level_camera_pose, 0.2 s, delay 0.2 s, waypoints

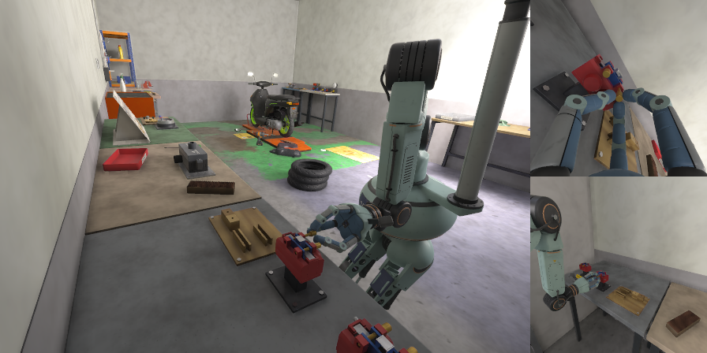R 124 320 465, -88 -2 -48, -41 -51 76, 10, tips 0 -13 146, 13 8 146, -9 6 145. Base. Camera 428, 2 38 92, 100 -4 0
R531580366412498452459449576010t500500500i500500500m500500500 B500500500

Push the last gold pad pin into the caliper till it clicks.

R532580367412500453460450576010i499499500m500501500
